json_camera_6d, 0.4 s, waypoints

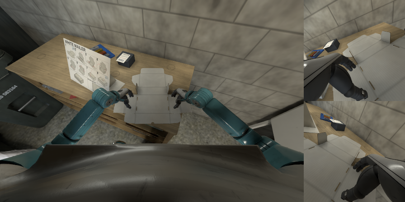R 143 0 645, -28 53 80, -1 -84 55, 73, tips 15 3 124, 21 91 125, 4 91 126. L -136 0 646, 28 53 80, -2 84 -55, 73, tips 15 -3 125, 21 -90 126, 4 -91 126. Base. Head 0 60. Camera 640, 0 -51 -86
{"right": {"position": [0.143, 0.000, 0.645], "rotation": [-0.960, -0.146, -0.238, -0.008, -0.838, 0.546], "gripper": 0.073, "thumb": [0.015, 0.003, 0.124], "index": [0.021, 0.091, 0.125], "middle": [0.004, 0.091, 0.126]}, "left": {"position": [-0.136, 0.000, 0.646], "rotation": [0.959, -0.135, -0.249, -0.025, 0.836, -0.548], "gripper": 0.073, "thumb": [0.015, -0.003, 0.125], "index": [0.021, -0.090, 0.126], "middle": [0.004, -0.091, 0.126]}, "base": [0.000, 0.000, 0.000], "head": [0.002, 1.040]}

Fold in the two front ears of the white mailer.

{"right": {"position": [0.193, 0.092, 0.629], "rotation": [-0.998, -0.039, -0.050, 0.005, -0.835, 0.551], "gripper": 0.073, "thumb": [0.015, 0.003, 0.124], "index": [0.022, 0.091, 0.126], "middle": [0.004, 0.091, 0.126]}, "left": {"position": [-0.187, 0.091, 0.630], "rotation": [0.998, -0.023, -0.060, -0.014, 0.830, -0.557], "gripper": 0.073, "thumb": [0.015, -0.003, 0.125], "index": [0.021, -0.090, 0.126], "middle": [0.004, -0.091, 0.125]}, "base": [0.000, 0.000, 0.000], "head": [0.002, 1.040]}
